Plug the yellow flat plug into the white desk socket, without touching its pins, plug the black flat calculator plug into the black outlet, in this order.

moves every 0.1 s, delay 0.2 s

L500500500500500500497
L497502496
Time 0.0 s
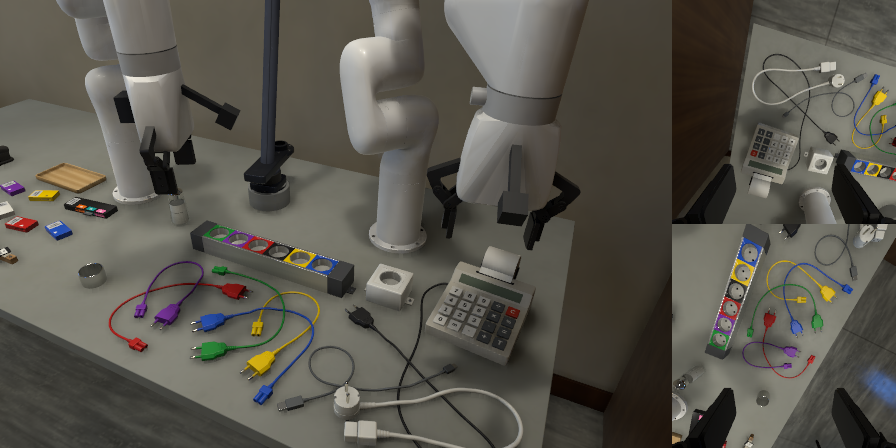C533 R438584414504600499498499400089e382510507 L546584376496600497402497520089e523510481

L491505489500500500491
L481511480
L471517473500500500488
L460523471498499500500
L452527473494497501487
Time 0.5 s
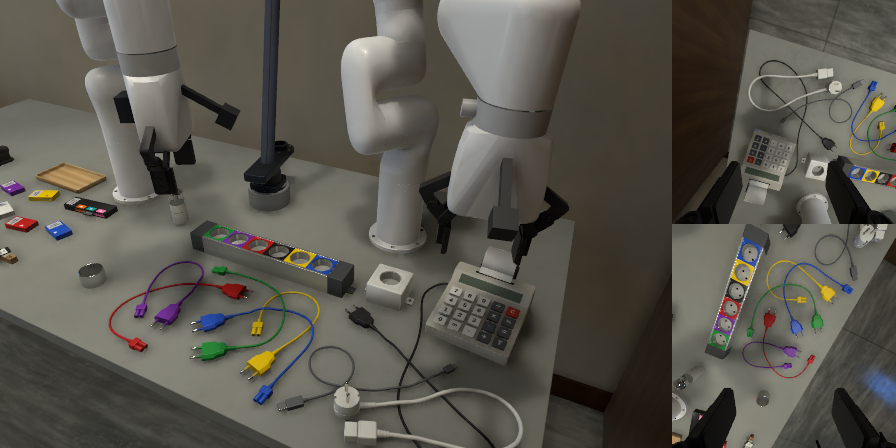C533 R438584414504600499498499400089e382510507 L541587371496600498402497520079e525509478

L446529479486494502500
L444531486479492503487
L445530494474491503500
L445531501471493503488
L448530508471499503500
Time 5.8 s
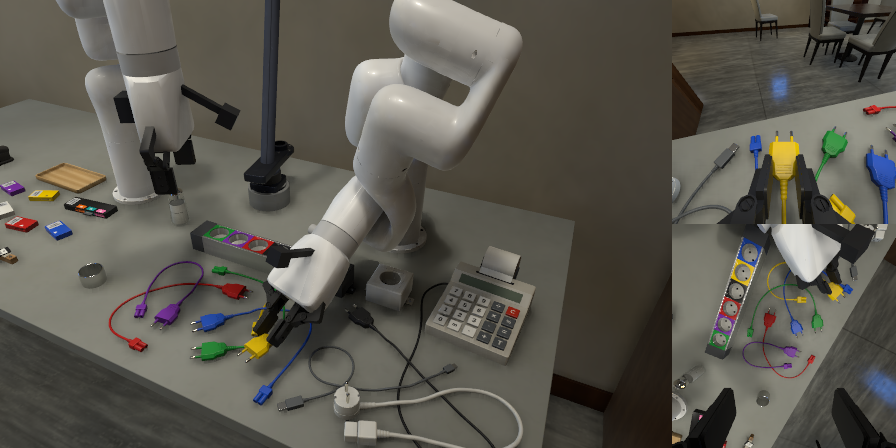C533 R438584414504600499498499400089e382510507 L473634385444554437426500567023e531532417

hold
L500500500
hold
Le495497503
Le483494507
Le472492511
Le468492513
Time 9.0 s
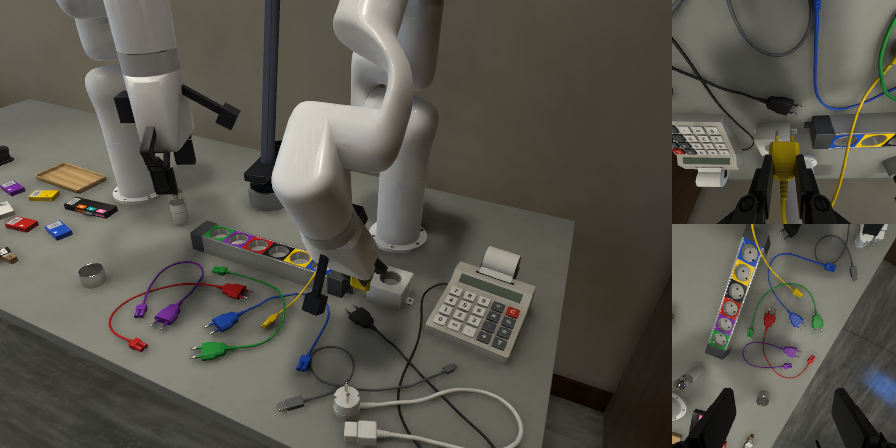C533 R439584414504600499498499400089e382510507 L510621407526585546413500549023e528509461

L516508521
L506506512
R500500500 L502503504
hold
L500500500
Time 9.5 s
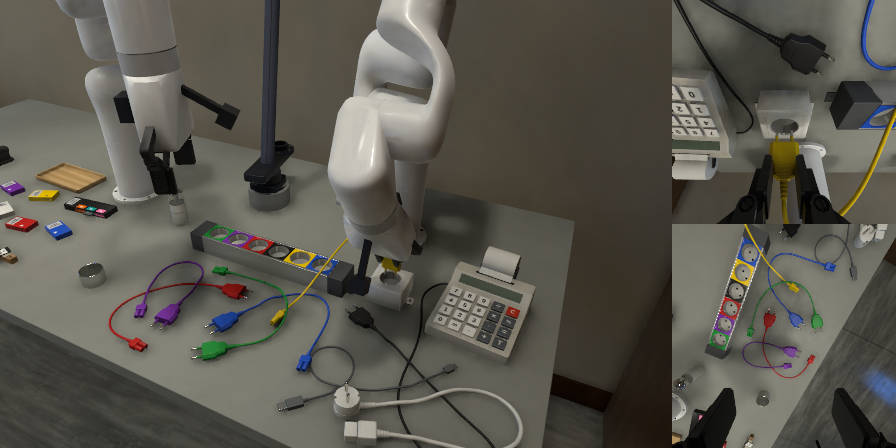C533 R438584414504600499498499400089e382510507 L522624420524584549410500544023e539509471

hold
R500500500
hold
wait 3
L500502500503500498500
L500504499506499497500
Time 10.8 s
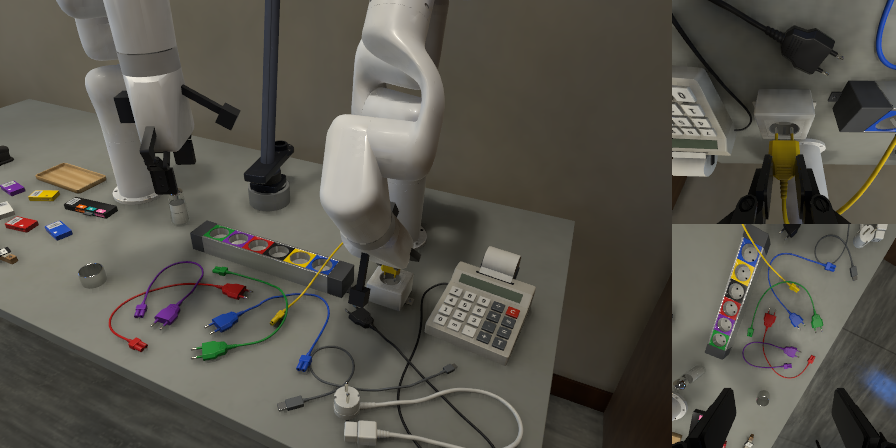C533 R438584414504600499498499400089e382510507 L522626420529577557410501544023e531509462

hold
hold
hold
hold
hold
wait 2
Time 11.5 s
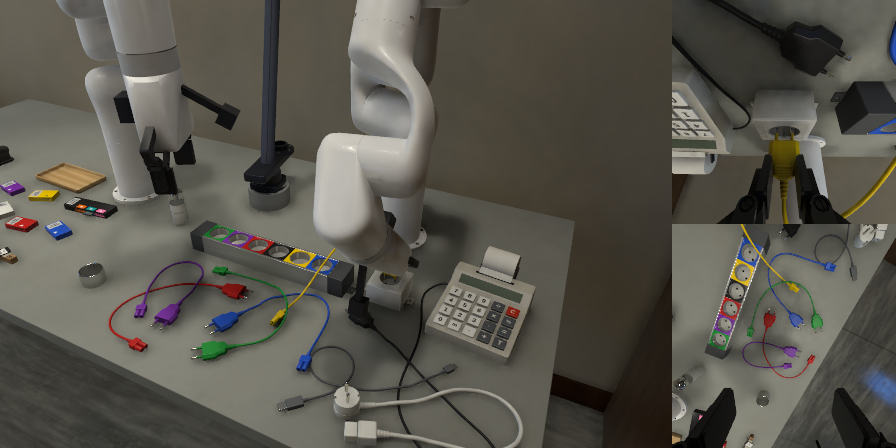C533 R438584414504600499498499400089e382510507 L522627420531573561410501544023e526510457

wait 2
L500502501501500499500
L500505501502500499500
L500506500
L500506499
L500506500
L501507501
L501507501
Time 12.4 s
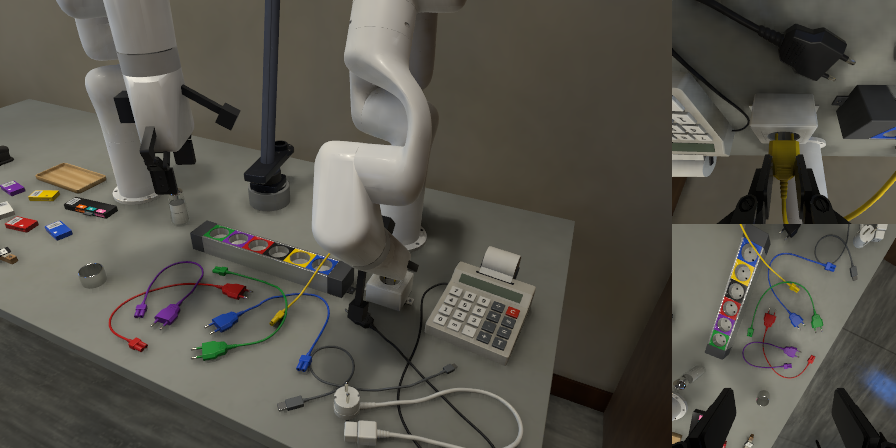C533 R438584414504600499498499400089e382510507 L522629420531571563410501544023e524511455

L500506500
L500506500
hold
hold
hold
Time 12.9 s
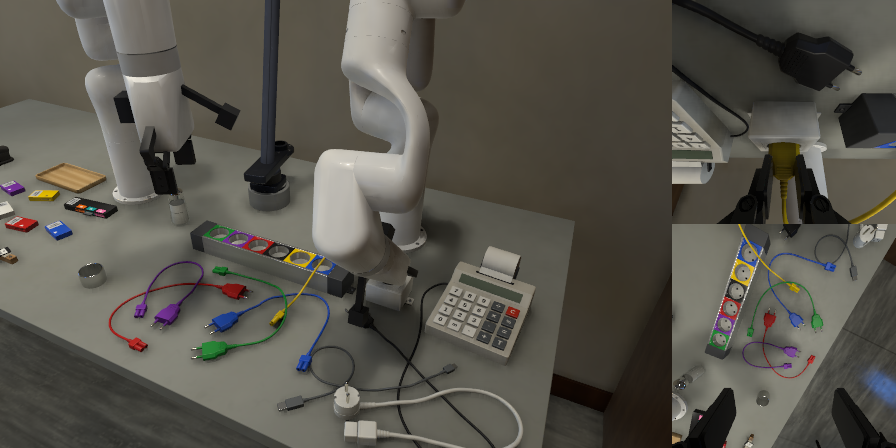C533 R438584414504600499498499400089e382510507 L522632420532571563410501544023e523512453

L500501500499500500500
L500501500495500502500
L500500500492500504500
L500500500489500506500
L500501501490500505500
L500503501
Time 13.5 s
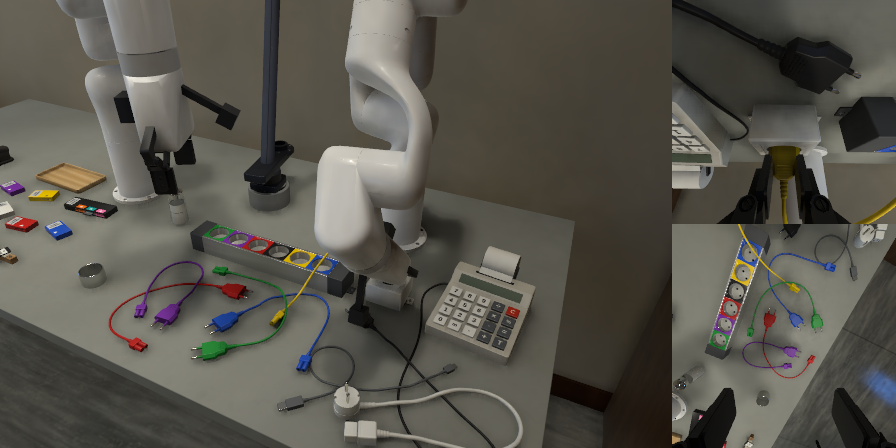C533 R438584414504600499498499400089e382510507 L522633420530575559410501544023e525511456

L500505500497500502500
L500506500499500501500
L500507501
L500508501
L500510501
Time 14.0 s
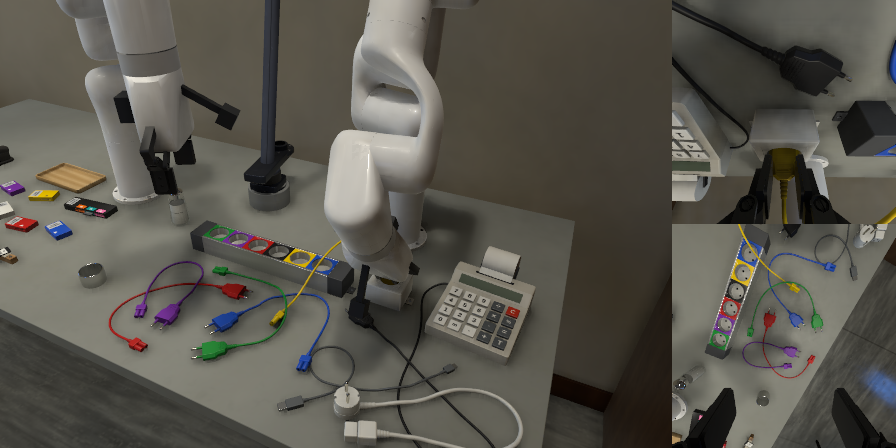C533 R438584414504600499498499400089e382510507 L522633420526581552410501544023e530509461

L501510501
L500500500
L500500501
hold
hold
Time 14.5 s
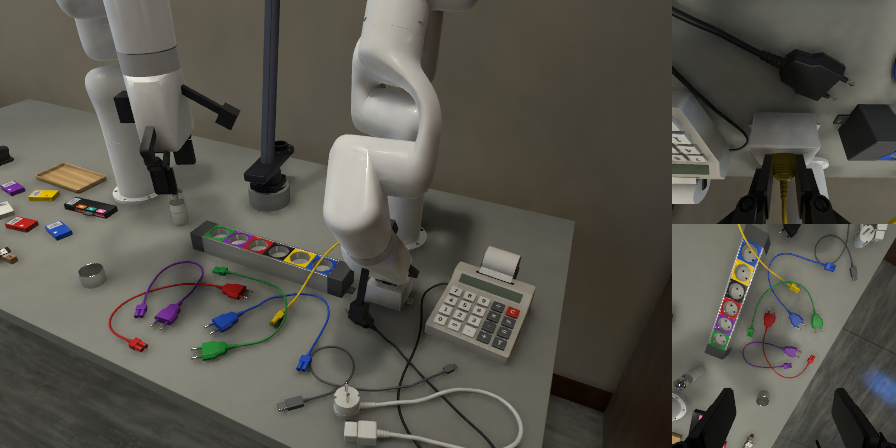C533 R438584414504600499498499400089e382510507 L522634420526581553410501544023e529509460

hold
hold
L500499501
L500498501
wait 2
L500500500500500500500
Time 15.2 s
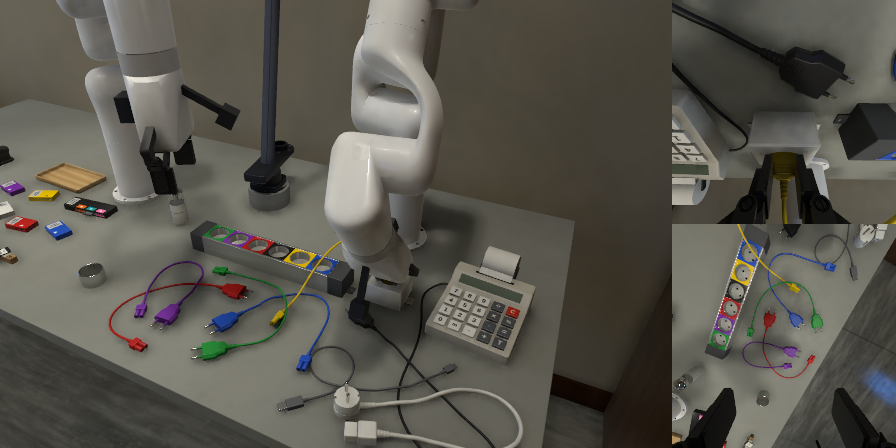C533 R438584414504600499498499400089e382510507 L522634421526582551410501544023e530509461

hold
hold
hold
L500500500500500500520
hold
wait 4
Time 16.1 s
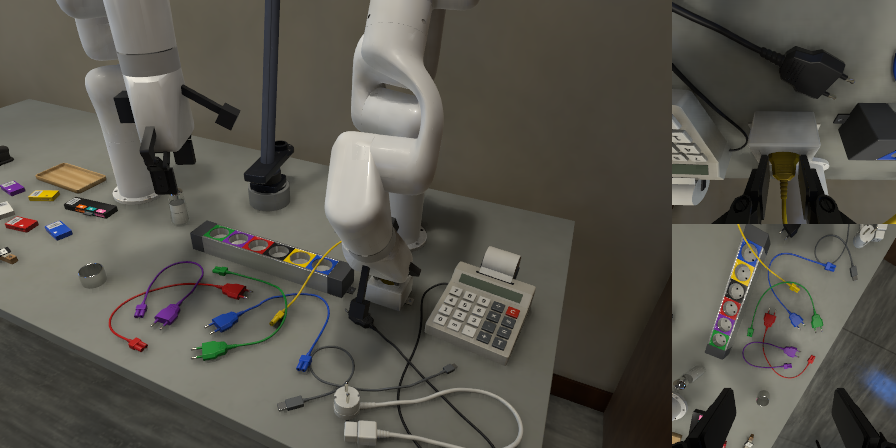C533 R438584414504600499498499400089e382510507 L522634421526582551410501544033e531509462

L499497498
L497489494501500500500
L494479487
L492469481499503500500
L491466478497507502500
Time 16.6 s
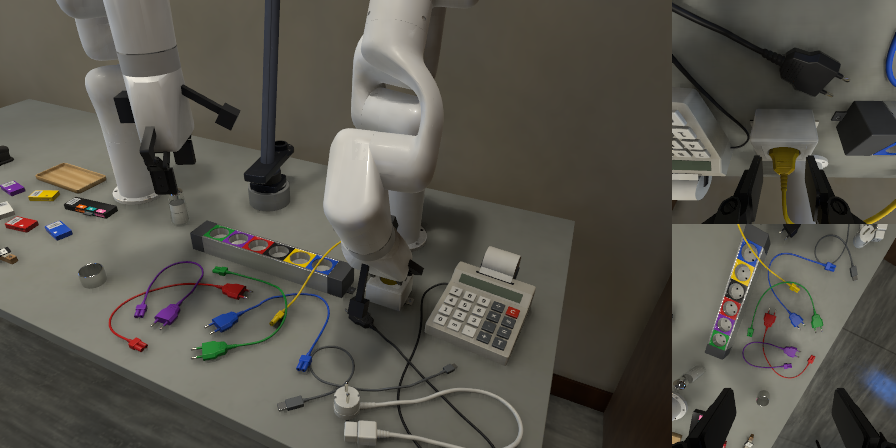C533 R438584414504600499498499400089e382510507 L521632419526581552410501544043e531509462

L493471480492514505500
L496480485489519507500
L497486488487522510500
L498490490488522511500
L499491490488521513500
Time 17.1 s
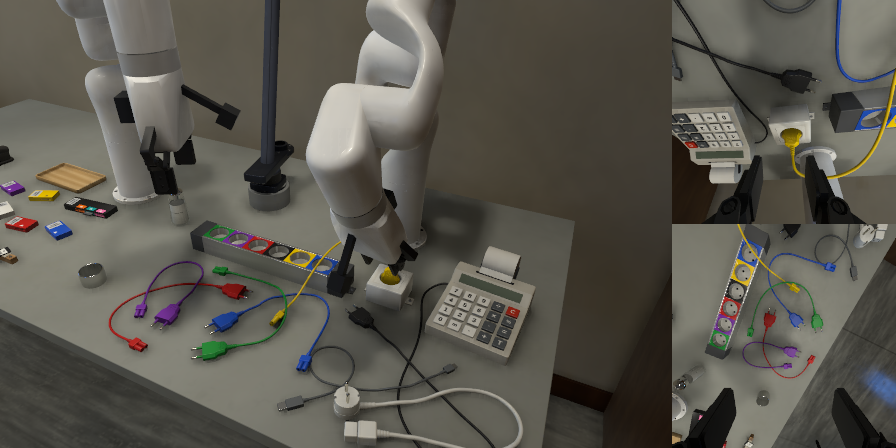C533 R438584414504600499498499400089e382510507 L518618410529589536421501561043e537509470

L499492491488521513500
L499493490489521514500
L499495491491521515500
L499495491492521517500
L499496492493521517500
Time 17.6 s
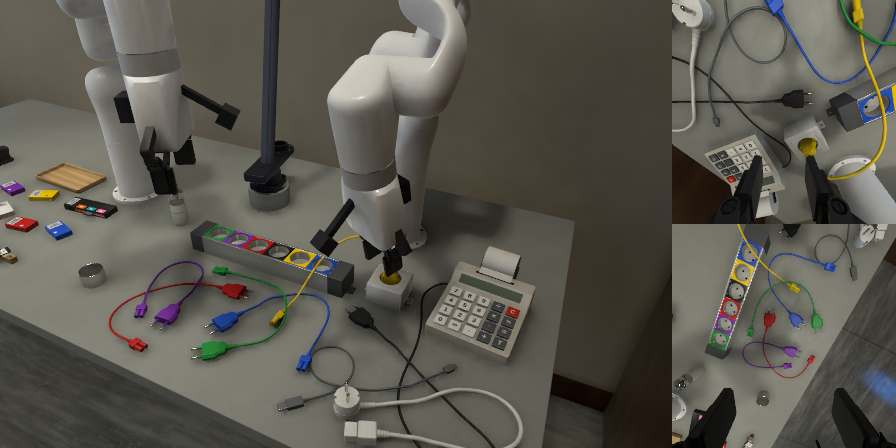C533 R438584414504600499498499400089e382510507 L517614405516598510448500586043e552513486

L499497493494521517500e530519516
L499498493495521517500
L500499493496521518500
L499501493498521518500
L500502494499521518500
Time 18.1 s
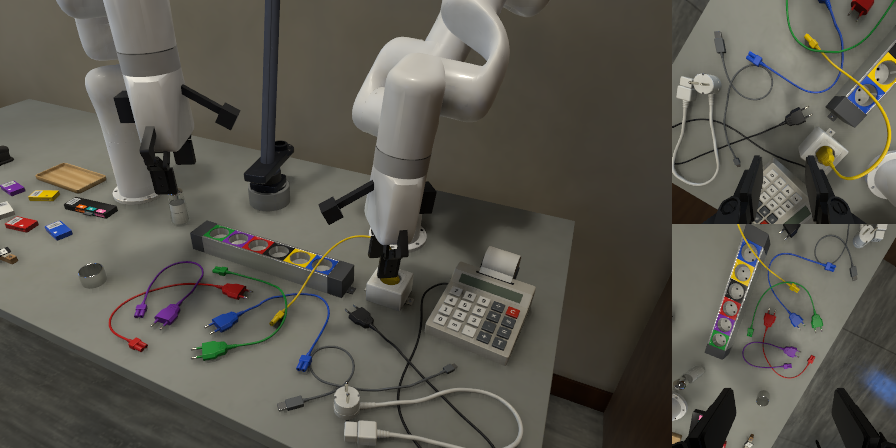C533 R438584414504600499498499400089e382510507 L517613401488599498482499598043e566521495

L500503494500521518500
L500504495502521518500
L500505496503521518500
L501506496504521517500
L501508497506521517500e522513462
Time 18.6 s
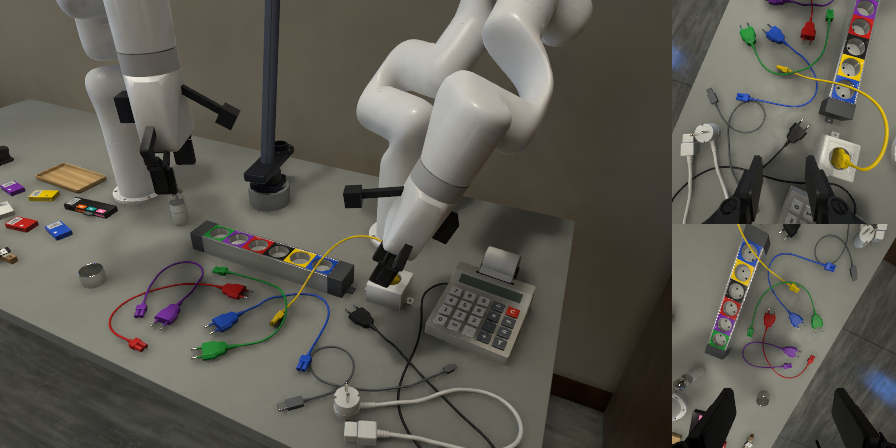C533 R438584414504600498498499400089e382510507 L517614399459591509519499598043e577526490

L500509497507521516500
L501510498508521516500
L500511499509521516500
L501514500511521515500
L499517501512522514500
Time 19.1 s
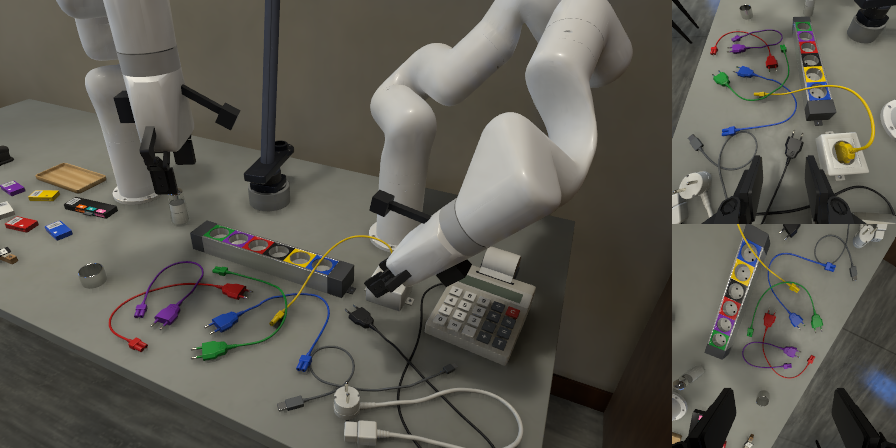C533 R438584414504600498498499400089e382510507 L517618397443574535552500585043e587533471

L499523503511520511500
L497531505509515508500
L497533506507510505500
L496526505
L497517503501502501500
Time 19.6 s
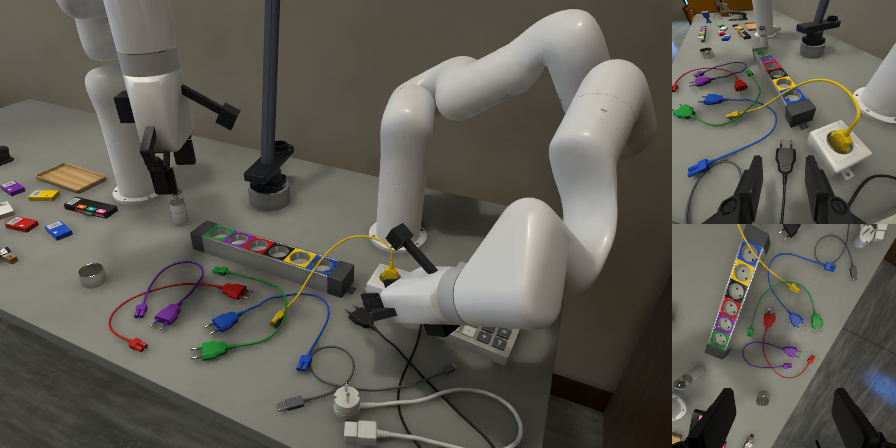C533 R438584414504600498498499400089e382510507 L516630399445554564576500565043e592547446

L498509502
L499505501
hold
hold
hold
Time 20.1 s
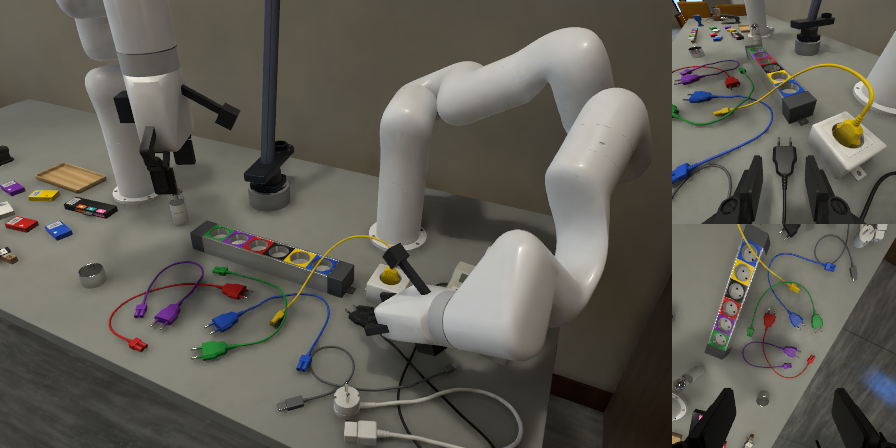C533 R438584414504600499498499400089e382510507 L515636400447551567578500562043e593553440

L499503503
L497507505499500499500
L496513507
L496516506499500500500
L497516505
L498512502
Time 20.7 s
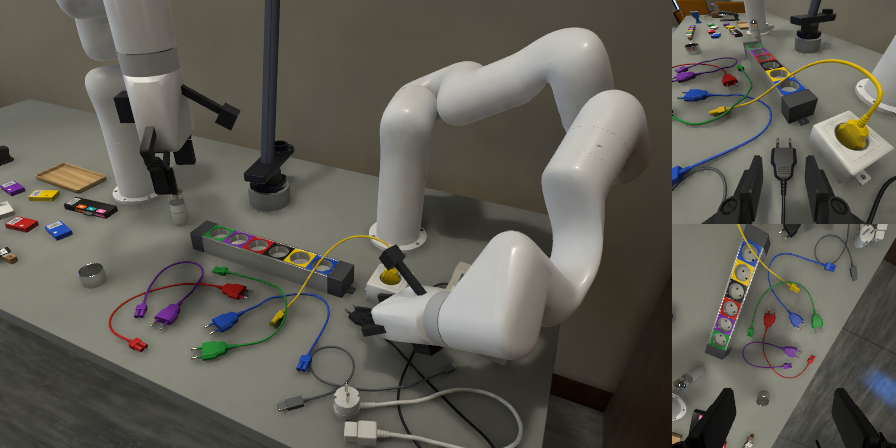C533 R438584414504600499498499400089e382510507 L514639402447552567578499562043e593553441

L500508500
L500505500
L500503500
hold
hold
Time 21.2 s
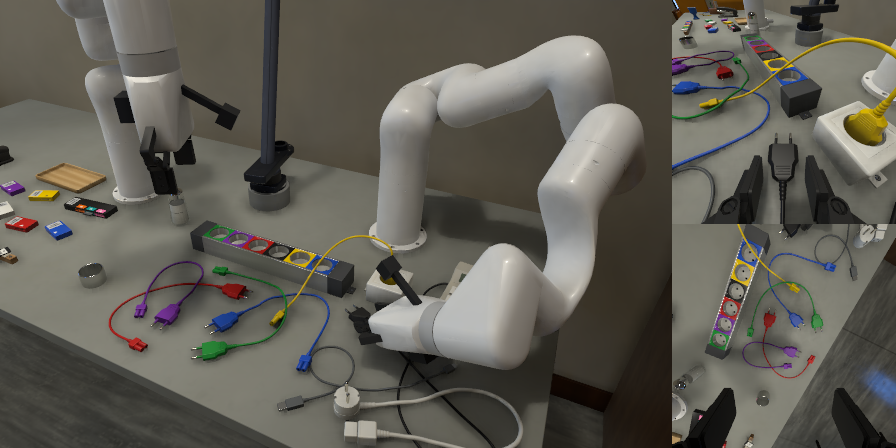C533 R438584414504600499498499400089e382510507 L514644403447552567578500562043e594556439

hold
L500500500500500500460
L500500500500500500460
L500500500500500500460
L500500500500500500461
hold
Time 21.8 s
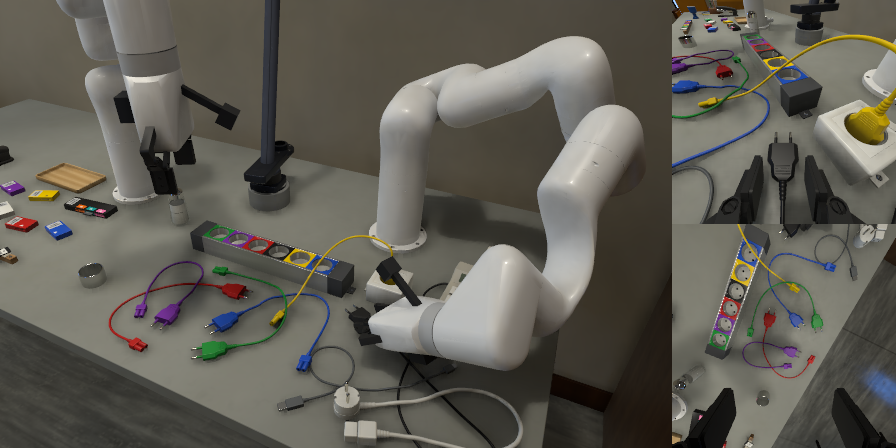C533 R438584414504600499498499400089e382510507 L514645403447552567578500562039e594556439

hold
hold
hold
L500496500
L500490500
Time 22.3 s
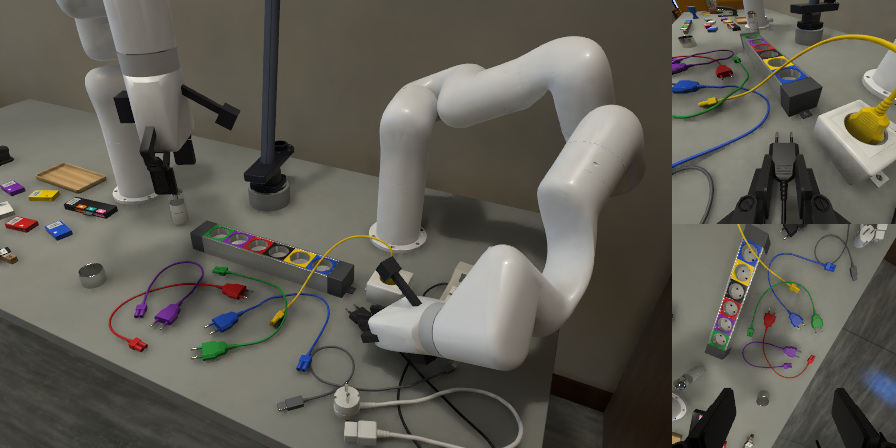C533 R438584414504600499498499400089e382510507 L514645403447552567578500562023e594556439

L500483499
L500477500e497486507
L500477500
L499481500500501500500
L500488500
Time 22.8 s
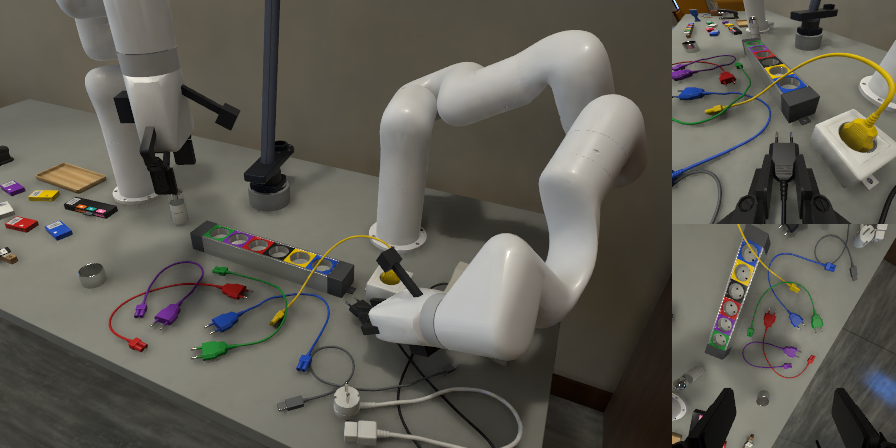C533 R438584414504600499498499400089e382510507 L514639403447553567578500562023e594553441

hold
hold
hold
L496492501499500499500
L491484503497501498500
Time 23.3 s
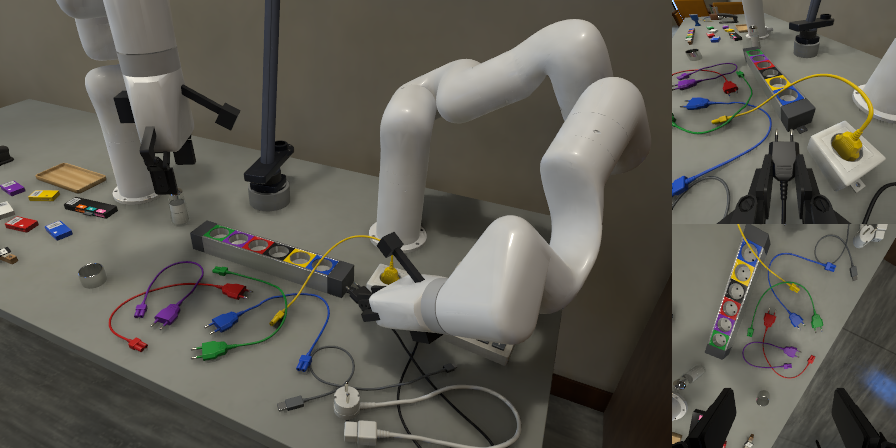C533 R438584414504600499498499400089e382510507 L514633403448553567579500562023e593550443

L486478506493502495500
L483480510489503492500
L482482512485504489500
L482485514482505487500
L482488514481504487500
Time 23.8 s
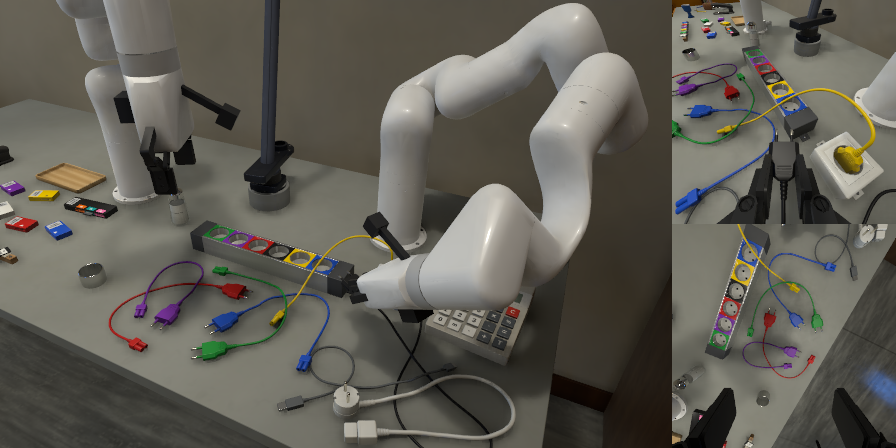C533 R438584414504600499498499400089e382510507 L509626405453561563580500560023e591544447

L481490515481504487500
L479492517480504487500
L479493518480505488500
L479494519480505488500
L478494519480504488500
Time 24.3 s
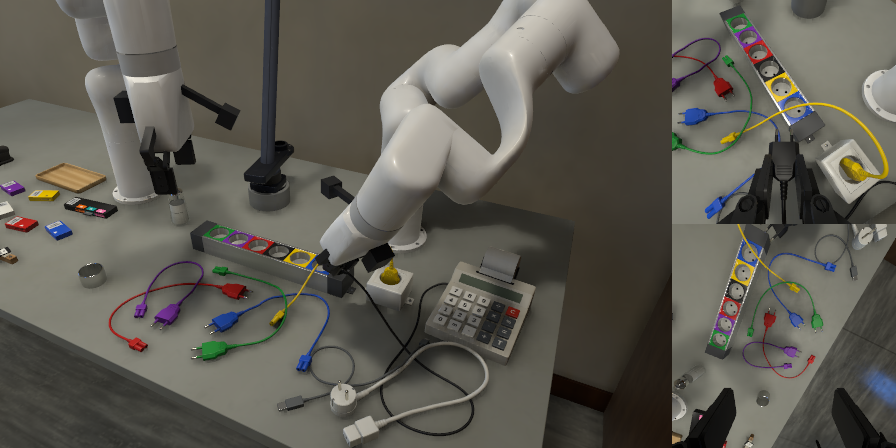C533 R438584414504600499498499400089e382510507 L499620412474587542584499554023e583530460

L477495520480504489500
L478496521479505489500
L478497521479505490500
L478498521479505490500
L478499521479505490500
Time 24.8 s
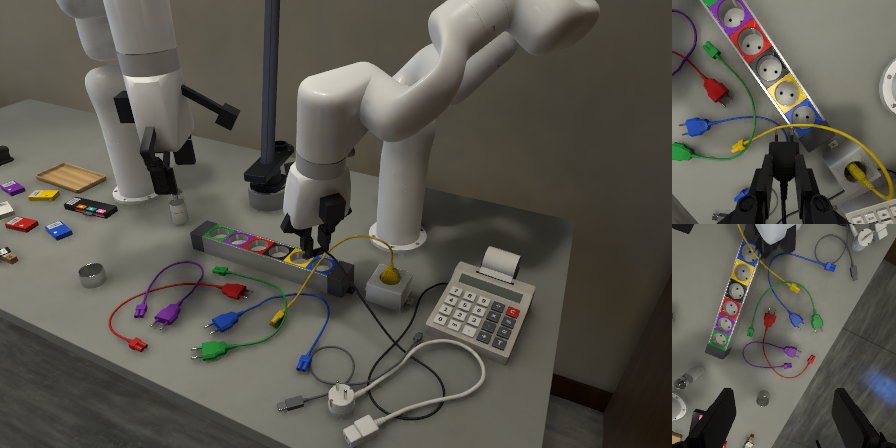C533 R438584414504600499498499400089e382510507 L489618422495599511588499547023e579525468

L479500522479505490500
L481502521479505491500e470483495
L481502520479505492500
L483503520479505492500
L484504520479504492500
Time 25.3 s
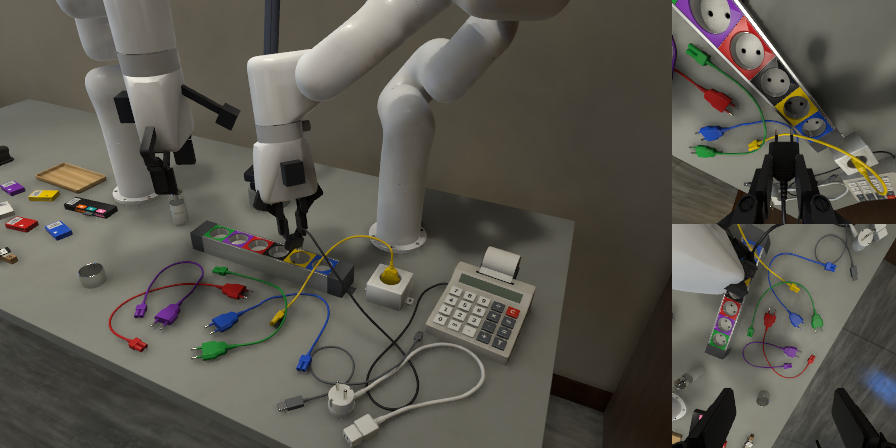C533 R438584414504600499498499400089e382510507 L478618432511596475592500540023e568518468

L485508523481504492500
L485510524484503494500
L490511522491502496500
L494510516
L497507509
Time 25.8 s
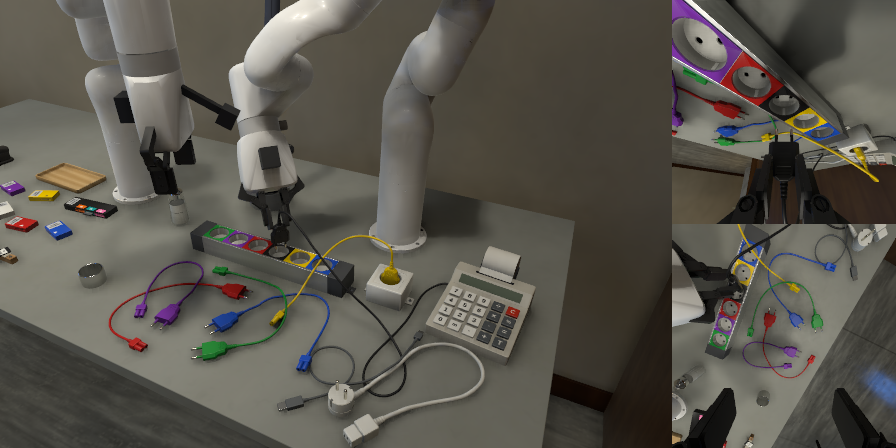C533 R438584414504600499498499400089e382510507 L471621443520580444594500534023e545510470

L500503503500500500500
L500500501
hold
L500500500
hold
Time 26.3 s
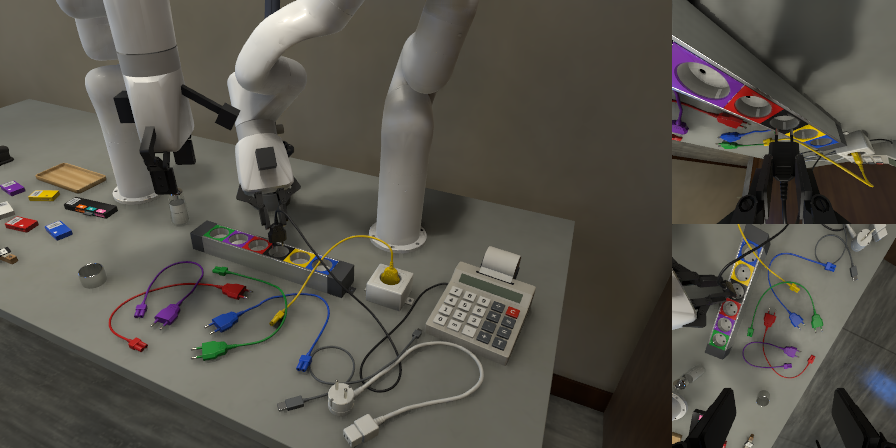C533 R438584414504600499498499400089e382510507 L469624447521578441594500533023e539509471

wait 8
L500502500499500500500
L500504500
L500506501498501500500
L500506501
L501506501498501500500
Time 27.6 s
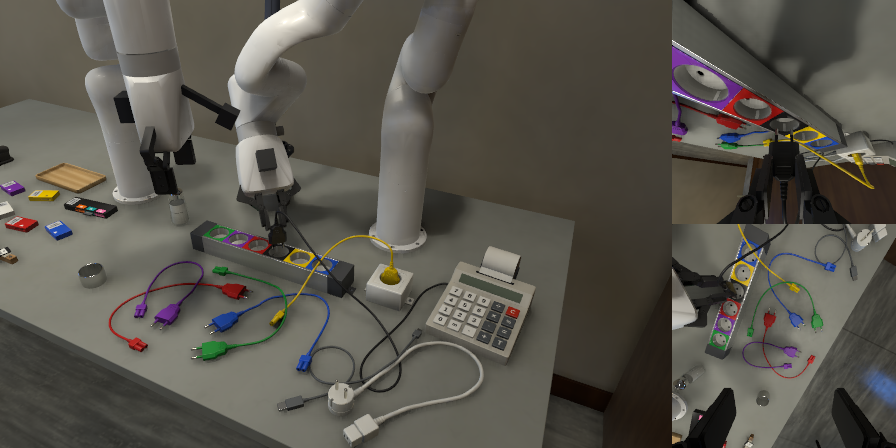C533 R438584414504600499498499400089e382510507 L469625447521578441594500533023e538509471

L501506500498500500500
L500506500498500499500
L500506500
L500506501
L500506501
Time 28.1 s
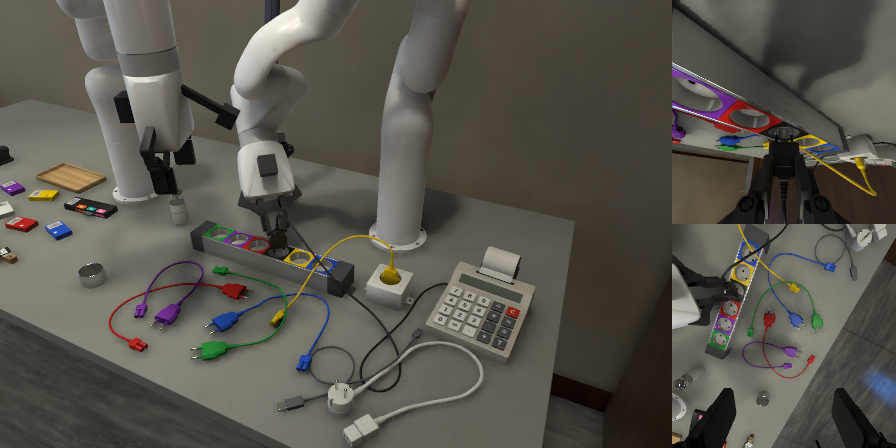C533 R438584414504600499498499400089e382510507 L469628447521576438595500532023e534508472

L500506500
L500506500
L500506500
L500507500
L500507500
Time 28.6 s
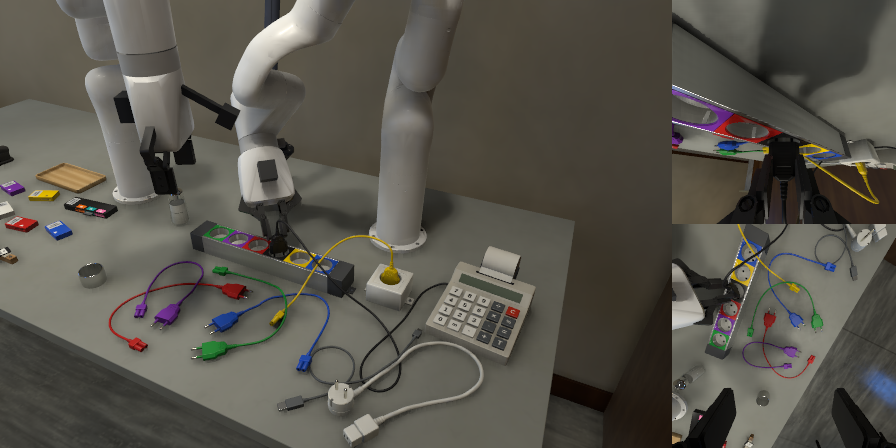C533 R438584414504600499498499400089e382510507 L469631448521575438595500532023e530509472

hold
hold
hold
L501501500502500501500
L500501500506500502500
L501501499510500504500
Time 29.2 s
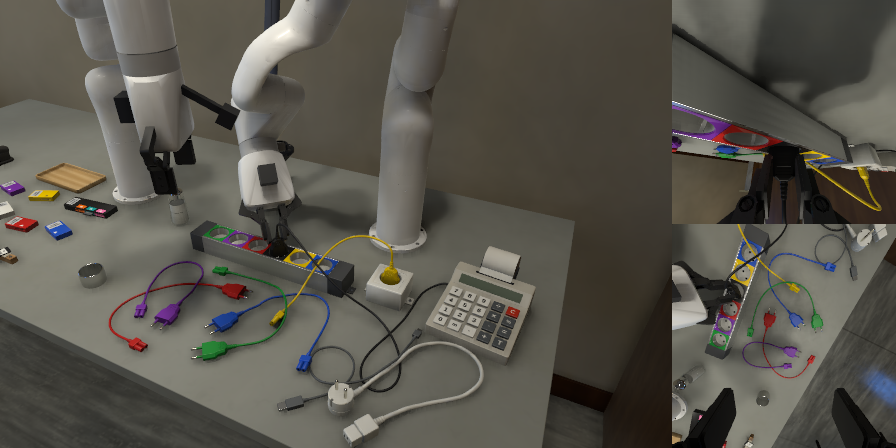C533 R438584414504600499498499400089e382510507 L469633448521575438595500532023e528509472

L500501499512500504500
L500501499511500504500
L500503500
L500505500
L501507500
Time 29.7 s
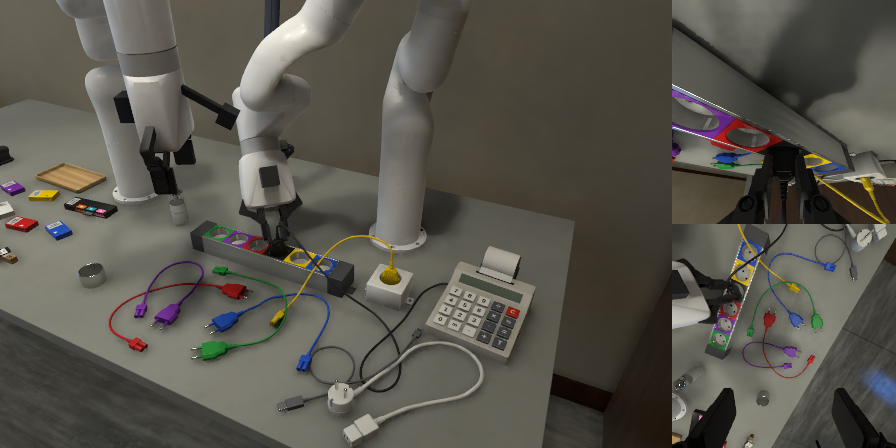C533 R438584414504600499498499400089e382510507 L469633447517584448595500532023e535509471

L501508500
L501509500
L501510500
L501510500
L501510500
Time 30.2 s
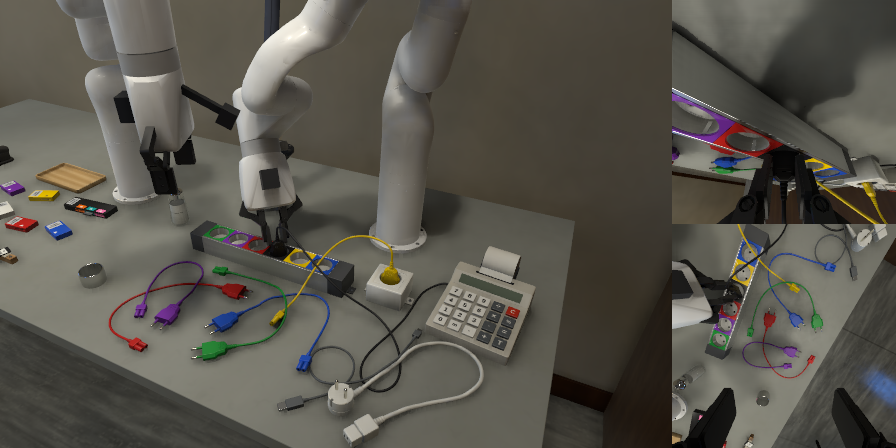C533 R438584414504600499498499400089e382510507 L469634447517585450595501532023e535509471

L500500500501500500500
hold
hold
hold
hold
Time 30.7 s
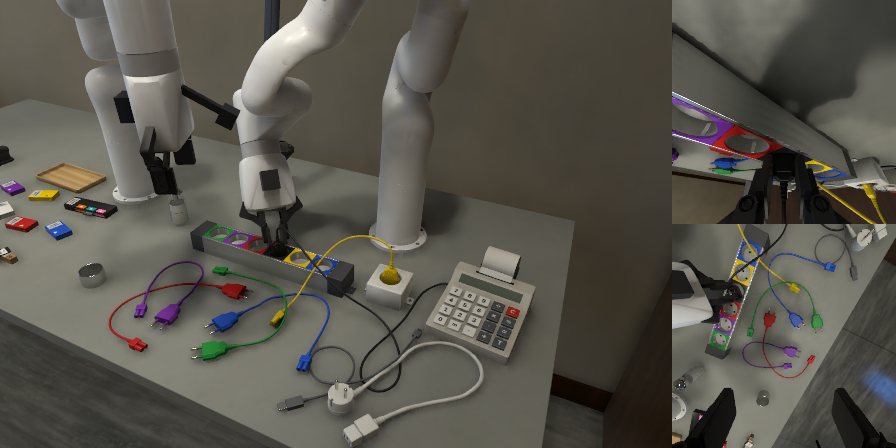C533 R438584414504600499498499400089e382510507 L469634447517585450595501533023e535509471

hold
L501500501
hold
hold
L501499500501500500500
L501498500
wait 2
L500498501
L500500500500500500500
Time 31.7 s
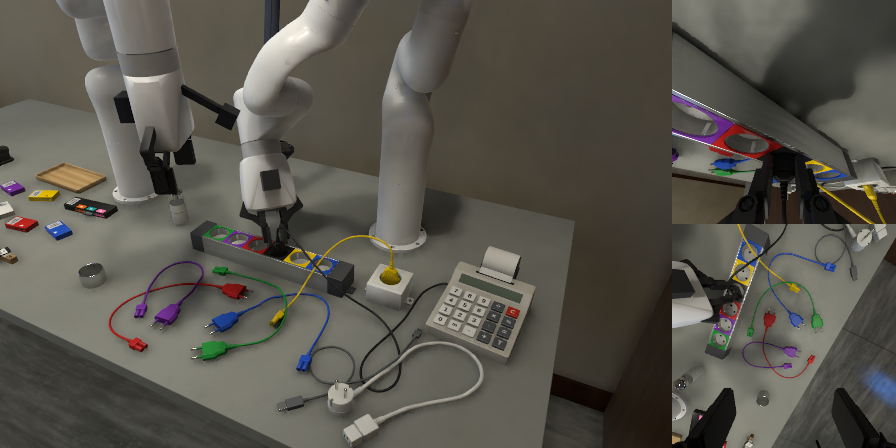C533 R438584414504600499498499400089e382510507 L469634447516585451595501533023e536509471

hold
hold
hold
L500500500500500500520
hold
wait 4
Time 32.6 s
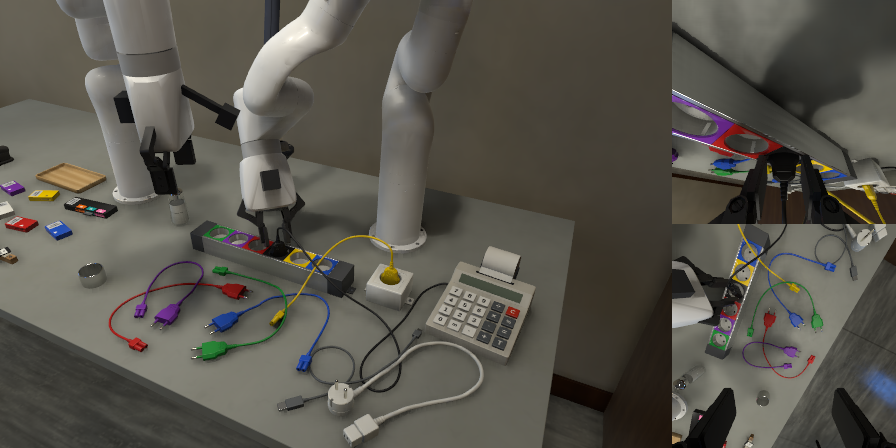C533 R438584414504600499498499400089e382510507 L469634447516585451595501533038e535509471

L500499500
L499493504
L497484509
L494472515
L494463518
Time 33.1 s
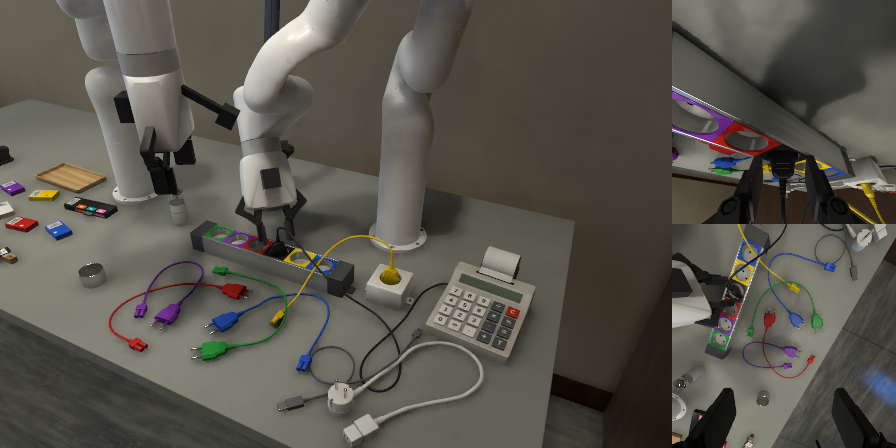C533 R438584414504600499498499400089e382510507 L469633448516585451595501533043e536509471

L493459519500500499500
L494459519
L495466515
L496473511
L498485505
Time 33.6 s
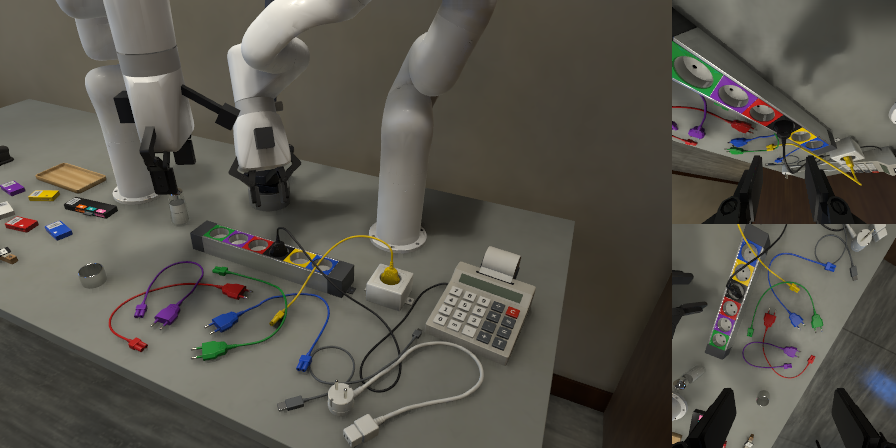C533 R438584414504600499498499400089e382510507 L466615457516585451595501532043e548510470

hold
hold
hold
hold
hold
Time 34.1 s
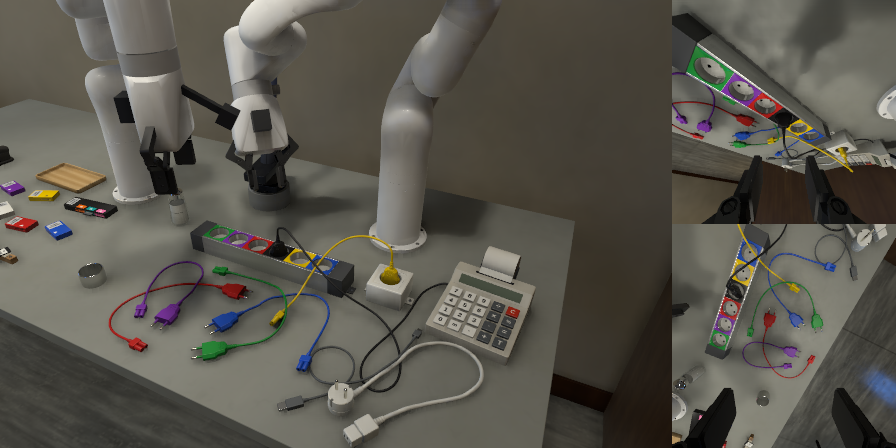C533 R438584414504600499498499400089e382510507 L466610459517585451595500532043e550511470

hold
hold
hold
hold
hold
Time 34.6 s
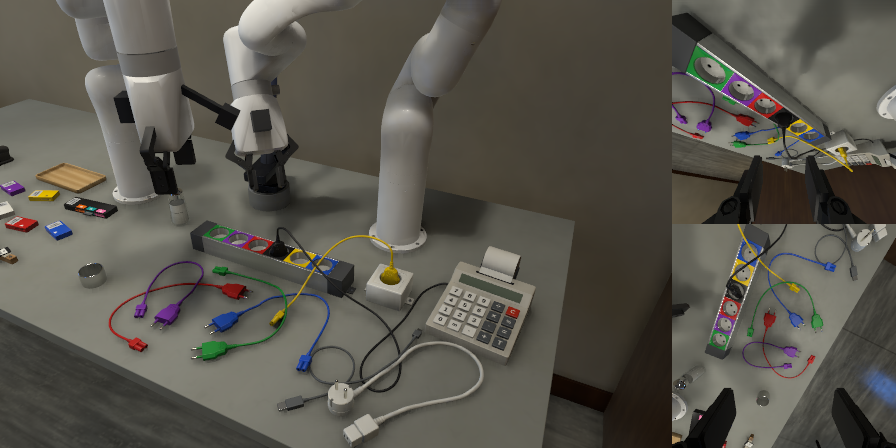C533 R438584414504600499498499400089e382510507 L465610459517585451595500532043e550511470

hold
hold
hold
hold
hold
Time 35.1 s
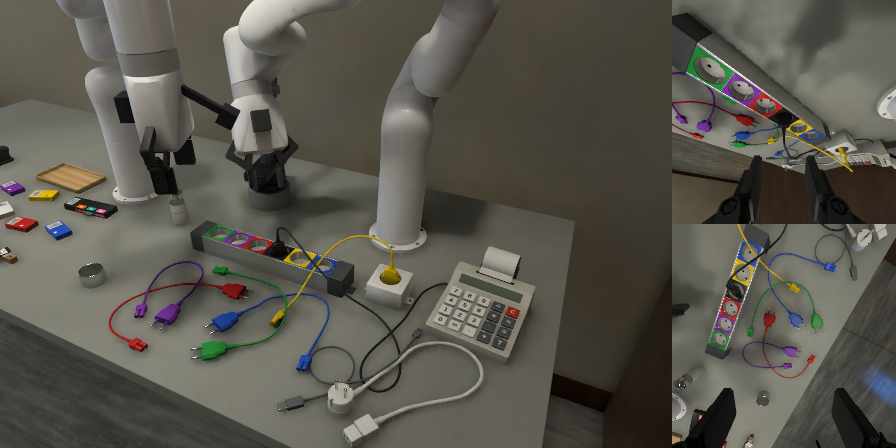C533 R438584414504600499498499400089e382510507 L465610459517585451595500532043e550511470

done
